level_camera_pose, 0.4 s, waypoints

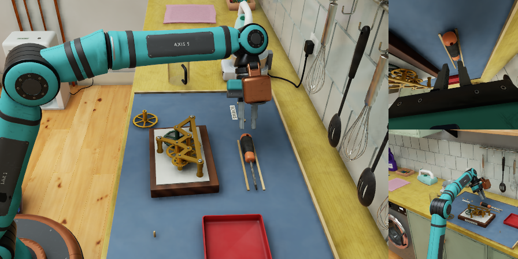R 149 600 810, 0 83 -56, 100 0 0, 20. Camera 694, 0 61 80, 100 -1 0
R537650452500583444600500500020

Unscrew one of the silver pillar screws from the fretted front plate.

R515642458496597476598500481017
